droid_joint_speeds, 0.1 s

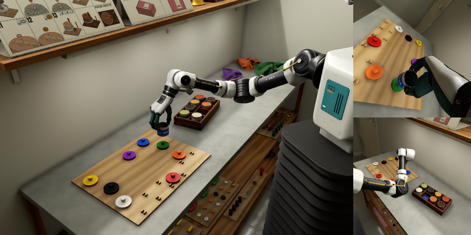R joints 24 49 89 63 -77 -24, 515 -465 127, 0 0 -100, 91 40 0, 47, tips 15 15 124, 24 77 125, 6 77 125, -10 43 56, -22 42 51. Torso joints 350. Base. Camera 800 595 792, -27 -82 -50, -95 32 -1

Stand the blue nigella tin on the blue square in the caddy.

[0.01, -0.01, 0.00, -0.02, -0.01, 0.00, 0.66, 0.000, 0.000, 0.000, 0.000, 0.000, 0.000, 0.000, 0.000, 0.000, 0.000, 0.000, 0.000, 0.000, 0.000, 0.000, 0.000, -0.032, -0.031, -0.51]
